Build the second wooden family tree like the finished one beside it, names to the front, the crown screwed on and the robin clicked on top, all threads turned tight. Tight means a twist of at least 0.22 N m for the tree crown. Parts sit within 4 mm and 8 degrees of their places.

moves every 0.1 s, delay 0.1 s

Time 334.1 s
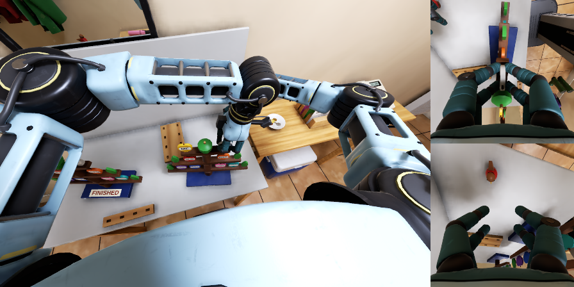C560 R523639358484598490548499412040t519472631i519528631m481528632r481470631e584567313 L510598305480598498510500401005t519511630i519490631m481490631r481511630e446537291 E486560

R505525516508504487500i500501500m500501500r500502500 Lt500506501i500493500m500493500r500506500
R503520510506503491500
R502514505504502494500
R500509502 L499499499
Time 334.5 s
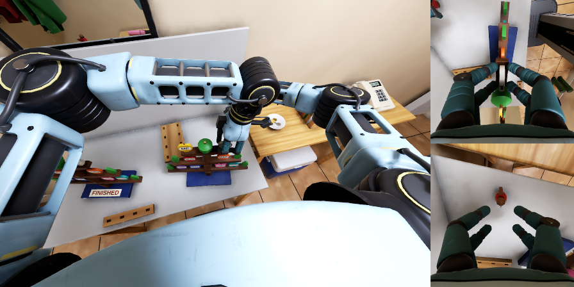C560 R525648364498600499543500410038t519473631i519527631m481527631r481472631e578569314 L510598305480598498510500401017t519517631i519484631m481484631r481517631e446538291 E486560

L499496499
L499491499
L499483499
L499477499500499500500
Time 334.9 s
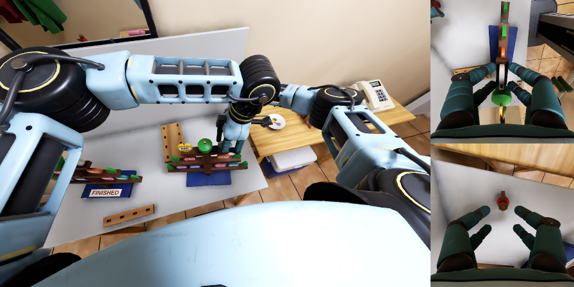C560 R525650365500600500543500410038t519473631i519528631m481528631r481472631e577570315 L510597305480598498510500401018t519517631i519483631m481482631r481517631e446537291 E486560

L496472500
L491471502500498499500
L481475506500495498500
L471483511501493497500
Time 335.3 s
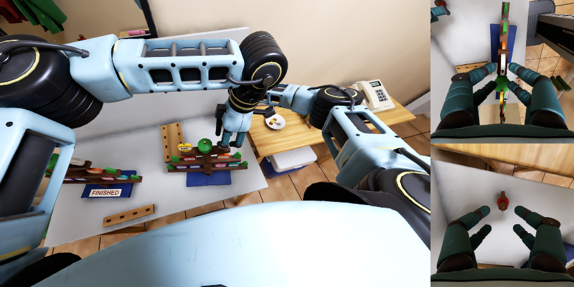C560 R525650365500600500543500410039t519473631i519528631m481528631r481472631e577570315 L509588306481598498511500401018t519517631i519483631m481482631r481517631e444533290 E486560

L460493517501490497500
L452501521501488496500
L446506523501486495500
L444508524502486495500
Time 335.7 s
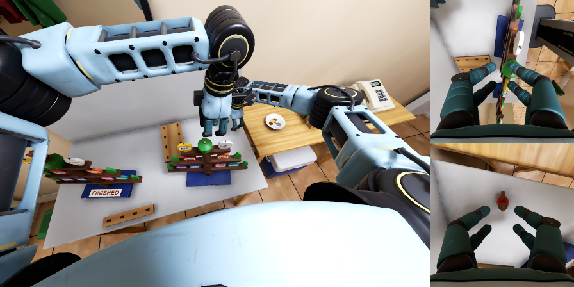C560 R525650365500600500543500410039t519473631i519528631m481528631r481472631e577570315 L494584313487599497525500403018t519517631i519483631m481482631r481517631e427533288 E486560

L443509524502485496500
L443509524502485496500
L443508524502485496500
L445508523503486496500
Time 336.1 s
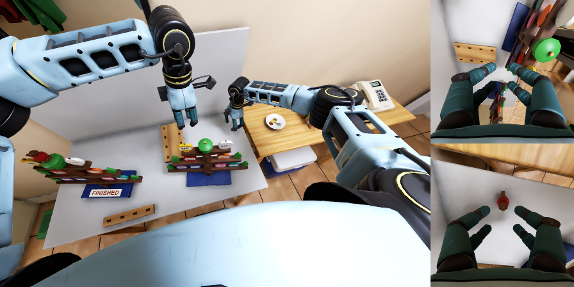C560 R525650365500600500543500410039t519473631i519528631m481528631r481472631e578569315 L474587322494600497543500410018t519517631i519483631m481482631r481517631e411537282 E486560

L450508521503488496500
L457507518503489497500
L468505513502492498500
L479503508501494499500
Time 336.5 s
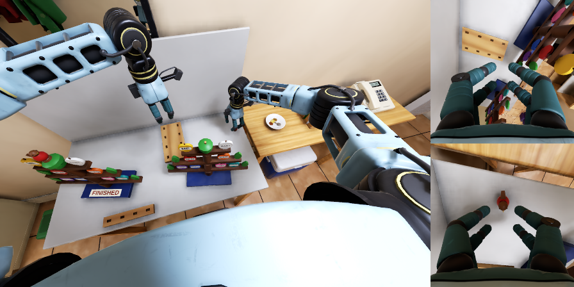C560 R525650365500600500543500410039t519473631i519528631m481528631r481472631e578569315 L456590330499600499556500417018t519517631i519483631m481482631r481517631e402540277 E486560

L489501504
hold
hold
hold
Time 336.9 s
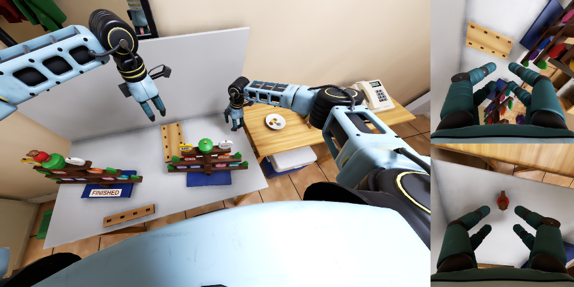C560 R525650365500600500543500410039t519473631i519528631m481528631r481472631e578569315 L452591332500600500559500419018t519517631i519483631m481482631r481517631e400540276 E486560

hold
hold
L501499499
hold
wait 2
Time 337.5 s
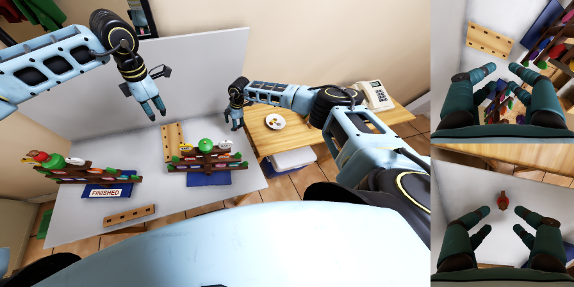C560 R525650365500600500543500410039t519473631i519528631m481528631r481472631e578569315 L452591332500600500559500419018t519517631i519483631m481482631r481517631e400540276 E486560

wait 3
R500502498
R500506498
R501511499
R501515499
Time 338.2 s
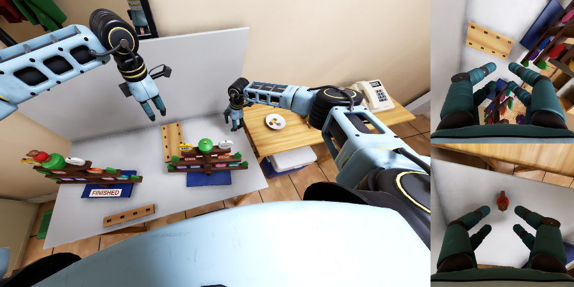C560 R525652365500600500543500410039t519473631i519528631m481528631r481472631e577570315 L452591332500600500559500419018t519517631i519483631m481482631r481517631e400540276 E486560

R501517499
R500518499
R500514498
R500510499
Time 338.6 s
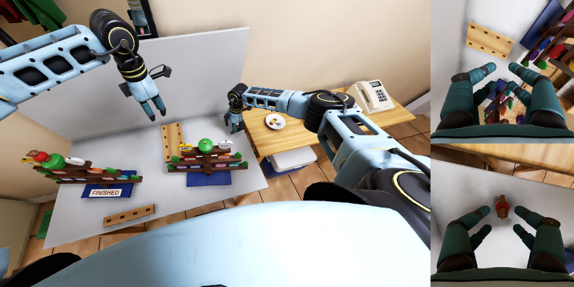C560 R525658365500600500543500410039t519473631i519528631m481528631r481472631e575573314 L452591332500600500559500419018t519517631i519483631m481482631r481517631e400540276 E486560

hold
hold
hold
Rt500506500i500495500m500495500r500505500
hold
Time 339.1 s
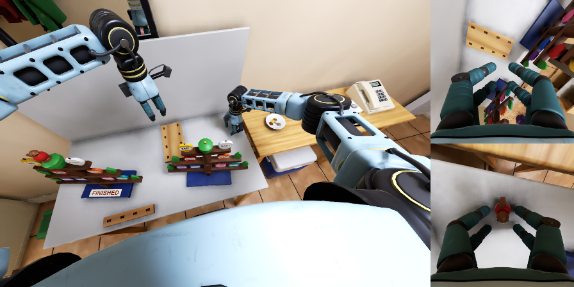C560 R525659365500600500543500410038t519473631i519528631m481528631r481472631e575574314 L452591332500600500559500419018t519517631i519483631m481482631r481517631e400540276 E486560

Rt500506500i500495500m500495500r500505500
Rt500504500i500495500m500495500r500505500
Ri500495500m500495500r500505500
Rt500506498i500492498m500492498r500508498
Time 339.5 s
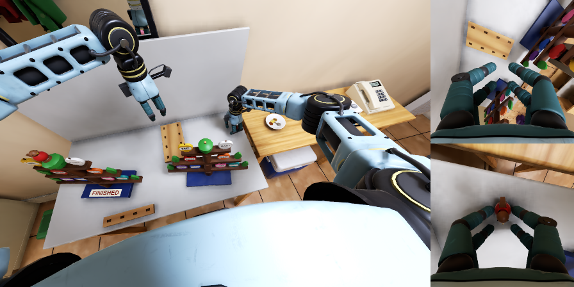C560 R525659365500600500543500410025t519480631i519522631m481521631r481479631e575574314 L452591332500600500559500419018t519517631i519483631m481482631r481517631e400540276 E486560

Rt500511496i500485495m500485495r500514495
Rr500513495
Rt500507498i500489496m500494498r500505498
R500496498t500505499i500492498m500502501r500497502
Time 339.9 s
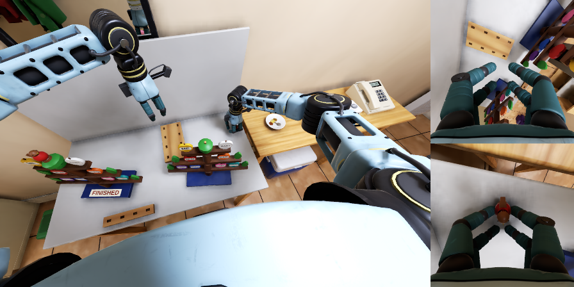C560 R525659365500600500543500410021t519483630i519520631m481509628r481490627e575574314 L452591332500600500559500419018t519517631i519483631m481482631r481517631e400540276 E486560

R500492498t500503499i500494498m500507502r500493503
R501486499t500502500i500496499m500507503r500493503
R501482499i500497499m500506502r500494502
R500482499t500501500i500498499m500505501r500495501
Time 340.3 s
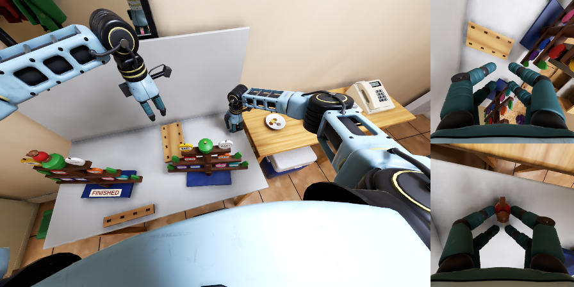C560 R526656365500600500543500410022t519481631i519520631m481514630r481485630e576572314 L452591332500600500559500419018t519517631i519483631m481482631r481517631e401540276 E486560

R499486499m500504501
R500492499i500499499r500497500
hold
Rt500503499i500496499m500499499r500501499
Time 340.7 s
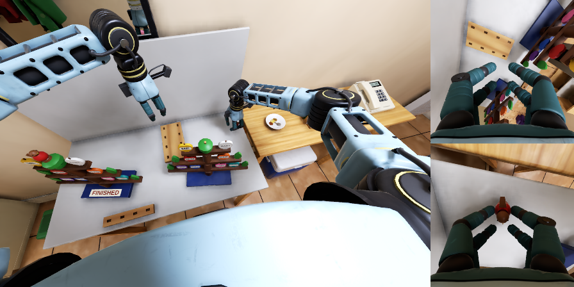C560 R525652365500600500543500410024t519481631i519521631m481518631r481481630e577571314 L452591332500600500559500419018t519517631i519483631m481482631r481517631e400540276 E486560

Rt500504499i500493499m500497499r500504499
Rt500505498i500491498m500495498r500506499
R500498498t500505498m500495498
R499494497500496500500t500506498m500496499r500504499
